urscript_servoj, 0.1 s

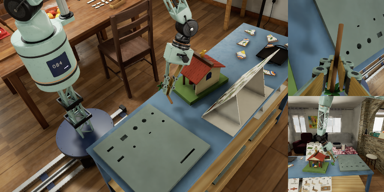R joints -34 60 97 -34 44 -86, 703 295 133, 0 -47 -88, -52 -76 40, 10. Torso joints 355. Camera 1349 -369 1064, -55 43 -72, 70 71 -11
servoj([-0.5934, 1.0498, 1.6926, -0.5912, 0.7767, -1.4968])
rq_move(240)
set_torso([0.355])

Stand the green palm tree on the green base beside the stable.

servoj([-0.6542, 1.0619, 1.7074, -0.7098, 0.8350, -1.6592])
rq_move(255)
